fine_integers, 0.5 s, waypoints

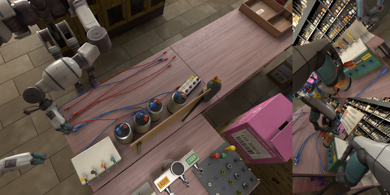R 909 -416 262, 10 22 -97, 40 88 24, 10, tips 24 36 133, 26 80 135, 8 54 93. L 850 -214 259, 36 28 -89, -92 -4 -38, 0, tips 25 -47 133, 28 -65 135, 8 -56 78. Base. Camera 1241 -34 1184, -30 27 -91, 58 81 4
90887,-41566,26229,6516,29997,3641,1034,2409,3644,13332,2596,8005,13509,823,5431,9250,85048,-21370,25913,-19811,18044,-1094,0,2467,-4668,13310,2826,-6508,13519,845,-5627,7826,0,0,0

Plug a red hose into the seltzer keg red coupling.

90870,-41576,26265,6517,29991,3634,1068,2414,3651,13332,2616,8061,13494,818,5440,9271,88338,-15291,34349,-15338,18425,-583,2,2527,-5587,12834,2968,-5615,13034,847,-5578,7862,8,17,0
